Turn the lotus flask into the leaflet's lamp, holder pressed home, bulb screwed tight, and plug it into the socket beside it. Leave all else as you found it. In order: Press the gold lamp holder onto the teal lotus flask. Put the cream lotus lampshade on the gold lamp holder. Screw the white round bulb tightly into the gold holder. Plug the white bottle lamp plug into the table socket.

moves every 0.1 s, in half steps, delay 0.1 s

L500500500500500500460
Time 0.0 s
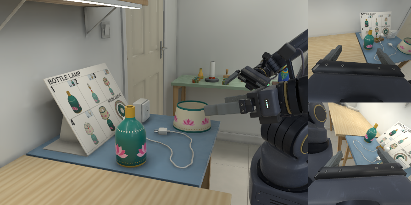C516 R575560503428532439431458559110e672490520 L530542396419527552556508583110e614487423

R501498502502502496500 L489496509502506499460
R503498503505504488500 L474492525502514496460
R507498505509504479500 L457490542503522492500
R511498506510506472500 L442488558505528490500
R512496508511510467500 L431488570505532488460
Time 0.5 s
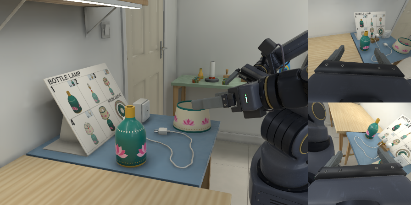C516 R576560504430542442428463559110e677491517 L523540403428529562566504575087e612486419

R514496509511512467500 L431490573502532487466
R515496511511514467500 L432492578499532487500
R515498511511516467500 L432496580499532487500
R515500511509516468500 L435502581497528487500
R518500511508518467500 L436506585494526487500
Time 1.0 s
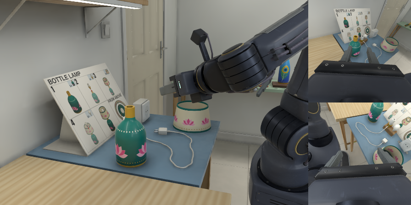C516 R580559506441568456427479565110e684494509 L504539424454536581585493552046e598484406

R516500512506520468500 L440512584491524487500
R518500511508522469500 L443518584488520486500
R519502513506524471500 L446522584485518489500
R519504513506526473500 L449526584484516490500
R519506513506528476500 L453534586481512490500
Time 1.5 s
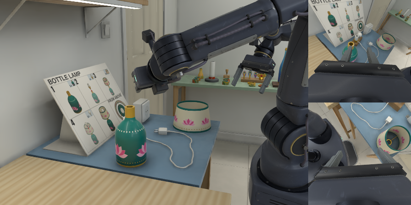C516 R584559510456585472438494578110e683493503 L489543446476550583593487534046e578485397

R519508513503530479500 L456538583477510491500
R519510513503530482500 L459542584473508494500
R518510511502530485500 L463548585472504492500
R515510508502526490500 L467552584471502494500
R511508506502520493500 L469554583468500496500
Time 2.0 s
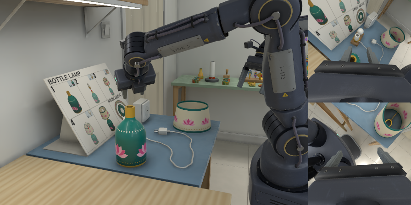C516 R589562513465593485461500592110e682493497 L477555470488569571594486530046e555490397

R507504505500512497500 L473556579466498498500
L476560579465496499500
L481562575464494502500
L486556566467492502500
L489546552473494502500
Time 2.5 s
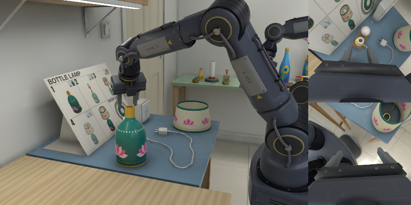C516 R590563514466593488468500595110e682493494 L470571491488588546593494535046e536497413

L493536538477496501500
L499520520487496501500
L501506507496498501500
hold
hold
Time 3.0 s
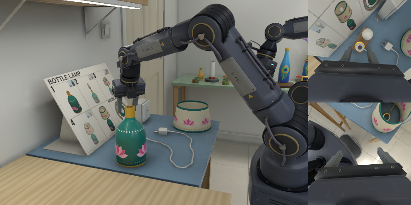C516 R590563514466593488468500595110e682493494 L469578498486593533592500539046e532501427

hold
hold
hold
R504498499 L503498497
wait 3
L501516504
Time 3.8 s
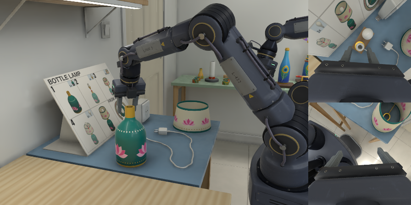C516 R590563514466593488468500595110e682493493 L469578498486593533592500539046e532500427

L501536507e484514506
L499552508e478518508
L498556510e479520513
L501548510
L502536506
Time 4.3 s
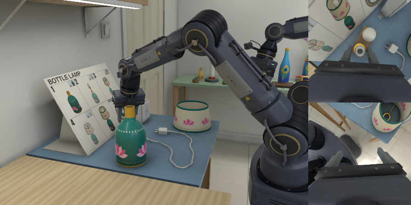C516 R590563514466593488468500595110e682493493 L469589500487593533592500538046e528504429

L501516502
L500504500
hold
L502498499500500500460
L502498499500500500460
L502498499500500500460
hold
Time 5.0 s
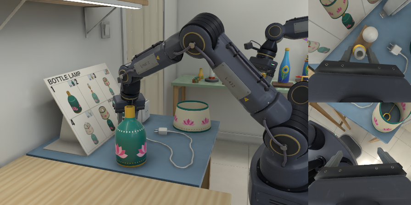C516 R590563514466593488468500595110e682493493 L468593501486593533592500539046e526506430

L502498499500500500462
hold
hold
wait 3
L503474500
L502448499
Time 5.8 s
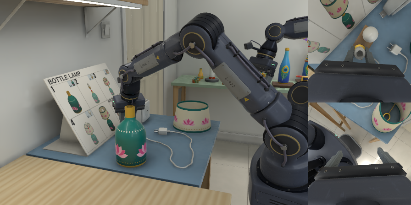C516 R590563514466593488468500595110e682493493 L468593501487593533592500539031e526506430

L505428490500500503500
L509418479
L512404468500498503500
L513400460501496504500
L514398458501496504500
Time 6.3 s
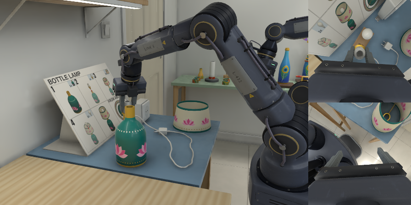C516 R590563514466593488468500595110e682493493 L470574497485593533592501539031e534499425

L514394456
L515396450501498502500
L514404446
L510414433499502498500
L507432420499504496500
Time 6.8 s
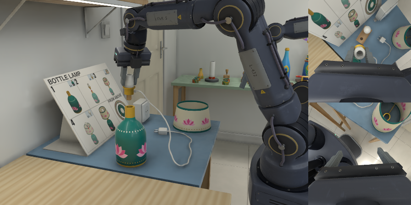C516 R590563513466593488468500595110e682493493 L473546484481592534591503542031e545492415

L508468411498506494500
L509502410498506494500
L508522432
L506524455
L506516479
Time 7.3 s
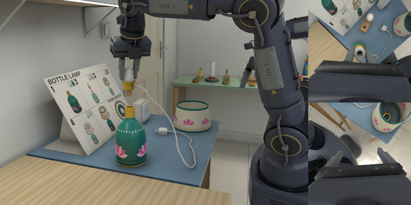C516 R590563513466593488468500595110e682493493 L475540463486593533593500538031e552490406

hold
hold
hold
hold
L500514500
L500530500
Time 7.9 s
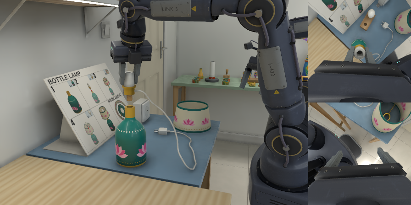C516 R590563513466593488468500595110e682493493 L476542460486593533593500538031e553489405

L500532500
L503530500
L503528500
L502528499500500500500
L500532500
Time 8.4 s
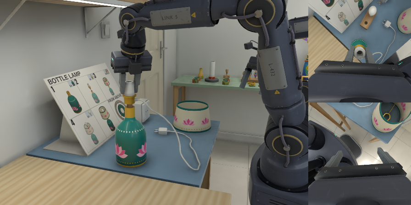C516 R590563513466593488468500595110e682493493 L476550460486593533593500538031e553489405

L502532499
L500532500
L500520500
L500508500
L500496500
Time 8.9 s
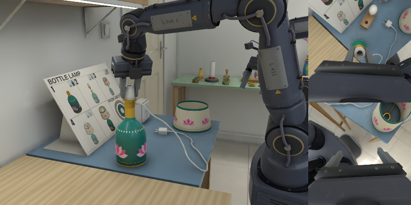C516 R590563513466593488468500595110e682493493 L476553460486593534593501538031e553489404

L500492500
hold
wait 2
L503492500500500500519
hold
hold
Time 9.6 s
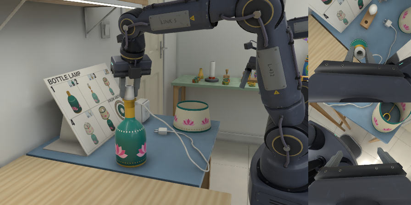C516 R590563513466593488468500595110e682493493 L475553460487593533593500538031e552490405

hold
L503498497
hold
hold
hold
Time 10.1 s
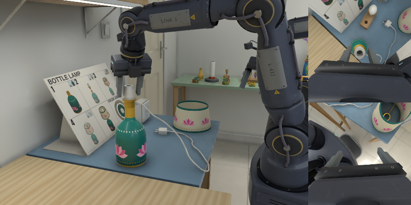C516 R590563513466593488468500595110e682493493 L475552460487593533593500538050e552490405

hold
L503476497
L503456497500502500486
L497468521502508496500e477508507
L487500552502516490500
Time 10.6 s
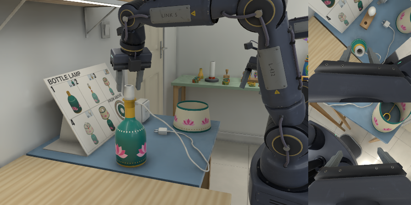C516 R590563513466593488468500595110e682493493 L475546460487593533593499536050e553489405

L482532574502520487500
R500500500 L495548586504522486500
L526550588502522490500
L555542582500520494500
L576532575500518494500
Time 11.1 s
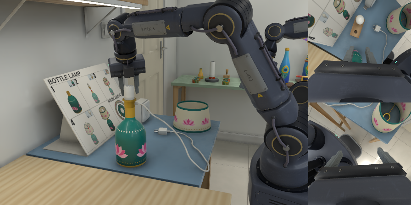C516 R590563513466593488468500595110e682493493 L476556481504593536598489518036e538496414

L584530570499518496500
L588530567500516497500
L586526563499514498500
L591524562497514497500
L594526562497516497500
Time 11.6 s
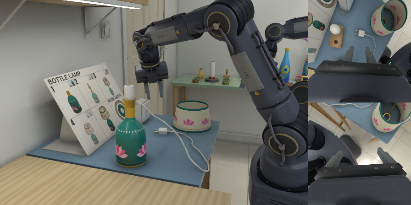C516 R590563513466593488468500595110e682493493 L499565500513593533599485503036e540494420

L591524559499514498500
L594524559499514498500
L595522558499514498500e501502531
L595522558499514498500
L595522555499514498500
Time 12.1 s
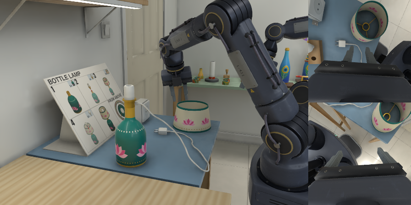C516 R590563513466593488468500595110e682493493 L524572516519594529598484490036e541494429

L594522553499514498500
L590520552499512498500
L585518548500512500500
L566512536500508500500
L548508525500506500500
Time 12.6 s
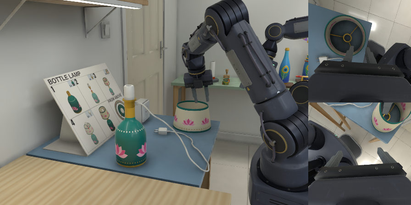C516 R590563514466593488468500595110e682493493 L548578530523594525596483479036e544495441

L523504512
hold
hold
hold
hold
L505514503
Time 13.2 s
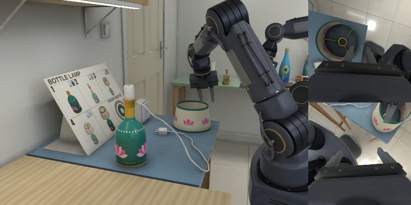C516 R590563514466593488468500595110e682493493 L552579533523594525596483477036e545496445

L509532508
L512546511
L512550511e487520527
L511544509
L507532508500500500500
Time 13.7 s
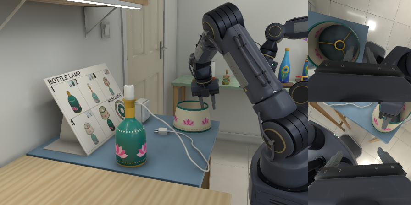C516 R590563514466593488468500595110e682493493 L554589536523594524596482477036e544499450

L505516503
hold
hold
L502498499500500500464
hold
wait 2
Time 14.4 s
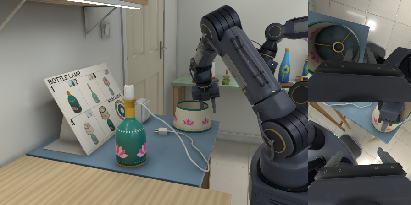C516 R590563514466593488468500595110e682493493 L555592537523594524596482477036e543500453

hold
hold
hold
hold
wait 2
L500474497
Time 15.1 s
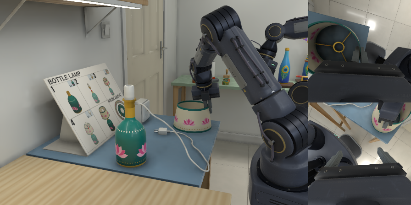C516 R590563514466593488468500595110e682493493 L555592537523594524596482477004e543501453

L499450496
L487434485500496500500
L472432474500490500500
L456426459501486502500
L448424450500484503500
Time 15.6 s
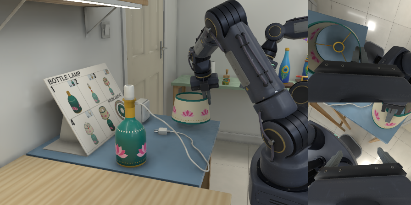C516 R590563514466593488468500595110e682493493 L552580534523594525596482481004e545496446

L443420446500482503500
L443422446498482501500
L441420445498482501500
L441418445500482503500
L440420446500480503500
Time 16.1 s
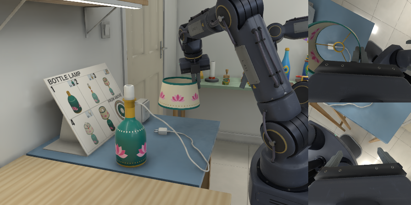C516 R590563514466593488468501595110e682493493 L537559520517594528599483496004e549490429

L443422446500480503500
L441424445498480501500
L442426442498480501500
L439428439500478503500
L438430438500476503500
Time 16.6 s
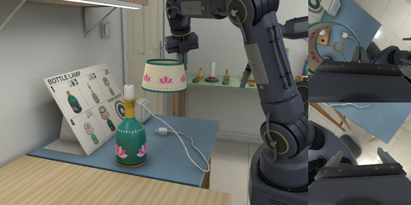C516 R590563513466593488468500595110e682493493 L521538505510595530598485515004e553488419

L439436436500474500500
L439444433502472499500
L434452425502468499500
L435462422500466497500
L436480423500466497500
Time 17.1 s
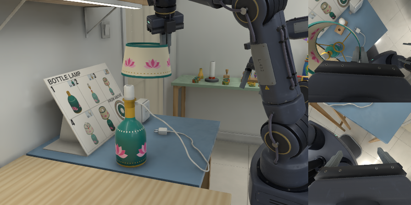C516 R590563513466593488468500595110e682493493 L503522487502594533591484539004e554488413

L441496429502472499500
L458512449502482499500
L472520468500490500500
L488516486
hold
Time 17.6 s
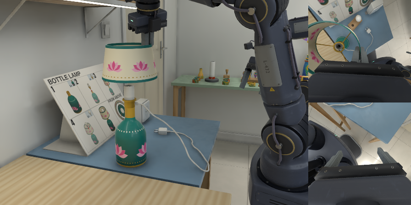C516 R590563513466593488468500595110e682493493 L490522471497594534579482558004e554488409

hold
hold
hold
L503514500
L504528499498500501500
L503532497
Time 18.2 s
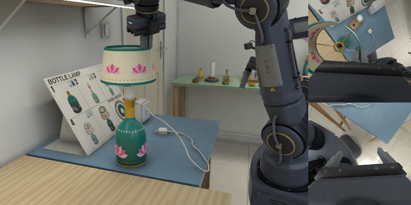C516 R590563513466593488468500595110e682493493 L489524471496594534579482558004e555488409

L502530499
L503534500
L503536500
L502536499
L502532499
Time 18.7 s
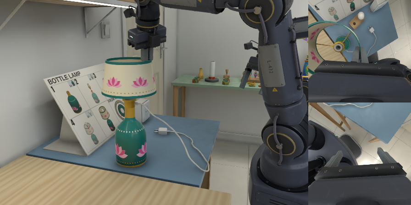C516 R590563513466593488468500595110e682493493 L490534471496594533579483558004e556488407

L502518499
hold
hold
L502500499500500500524
hold
hold
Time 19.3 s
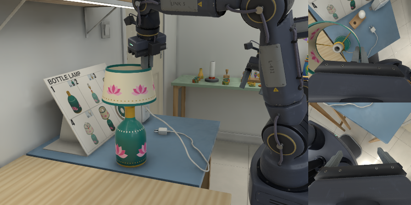C516 R590563513466593488468500595110e682493493 L490538470496594533579483558004e556488407

hold
hold
hold
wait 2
L503478492
L502456487498500501536
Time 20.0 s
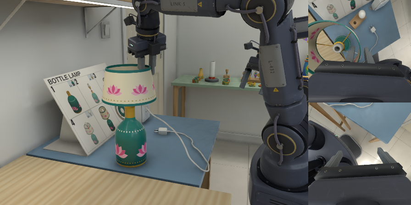C516 R590563513466593488468500595110e682493493 L490538470496594533579483558028e556488407

L499440498497504505500
L494440521495510510500
L485446550489518515500e465508541
L478464575486524517500
L473508582483526514500
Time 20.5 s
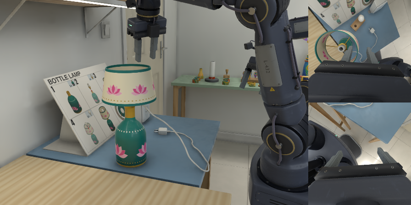C516 R590563513466593488468500595110e682493493 L488524474492595529584491553051e553488411

L472548577484526509500
L474572565487522503500
L478582557487520501500
L478586551489518499500
L478588548489518499500
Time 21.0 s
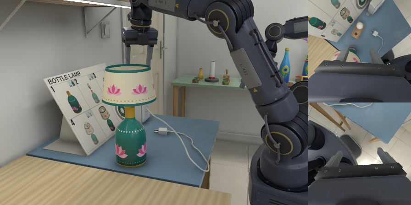C516 R590563513466593488468500595110e682493493 L481537493491598517594503533064e541494429

L480588544489518496500
L483588544489516496500
L481590543489516496500
L482588540489516496500
L482586537490514495500
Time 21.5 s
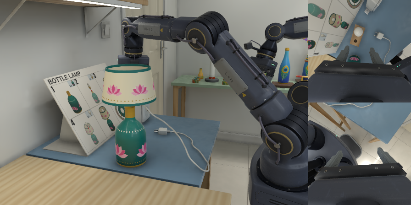C516 R590563514466593488468500595110e682493493 L475562506496600507599502517064e531506445

L484576533492512497500
L488560526493510498500
L493540517496506498500
L498520507
hold
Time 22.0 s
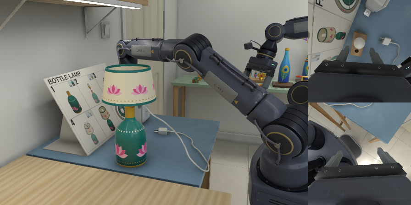C516 R590563514466593488468500595110e682493493 L471581514500600500600500506064e524520458

L502498499
hold
L502502499
L502518499
L502534499
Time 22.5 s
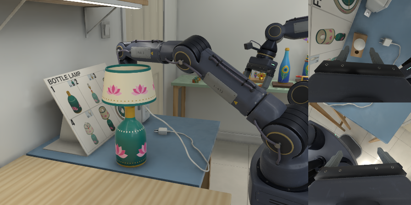C516 R590563513466593488468500595110e682493493 L470582515500600500600500506064e524520458

L500550500e488514495
L500554500
L502548499
L502534499
L502518499
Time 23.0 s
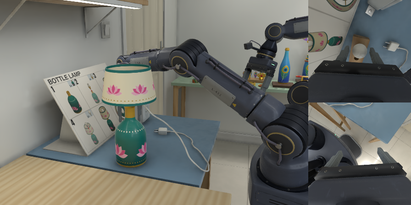C516 R590563514466593488468500595110e682493493 L470595515500600500600500506064e522523457

hold
L502498499
L502498499501500502460
L502498499501500502460
L502498499500500500460
hold
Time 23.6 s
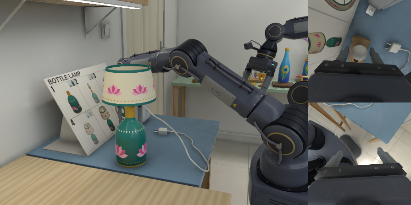C516 R590563513466593488468500595110e682493493 L470597515500600500600500506064e522523457

L502498499500500500460
L502498499500500500490
L502498499500500500490
L502498499500500500490
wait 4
L502474499
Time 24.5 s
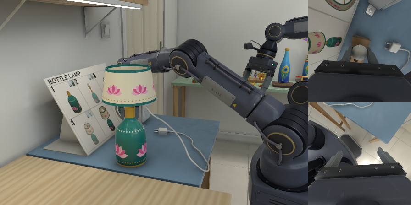C516 R590563513466593488468500595110e682493493 L470597514500600500600500506043e522523457

L502448499
L504428489500502503500
L506418476501502504500
L509408465501500507500
L511402458502500509500
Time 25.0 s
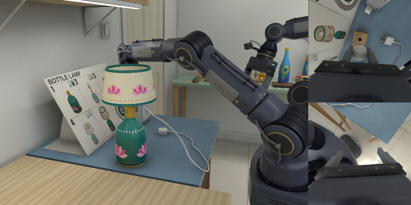C516 R590563513466593488468500595110e682493493 L471580511498600501600502506043e525517454

L513396454502502509500
L513396454502502509500
L513394454502500509500
L512394455502500509500
L510400454502502509500
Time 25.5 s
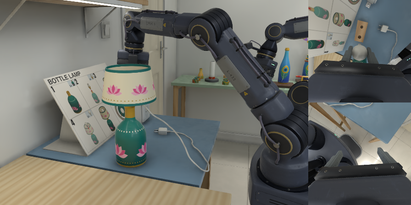C516 R590563513466593488468500595110e682493493 L474552499489599503599511505043e534502442

L512400453502502509500e522476465
L512398450501502507500e518480469
L511400445500500506500e516484476
L511404440501502504500e514486480
L509416431500502500500e510494484
